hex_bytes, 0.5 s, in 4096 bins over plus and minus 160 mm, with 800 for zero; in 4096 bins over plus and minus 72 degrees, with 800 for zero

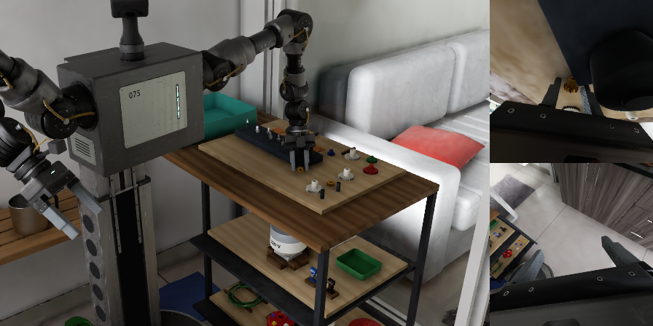R -312 576 936, 68 71 -18, -11 -15 -98, 110. L 204 904 1831, 5 93 -35, 100 -1 10, 38. Base. Camera 943, 0 44 90, 100 0 0

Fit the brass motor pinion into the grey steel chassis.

8008008008008008000007FE7FF817800800800FFF800800800
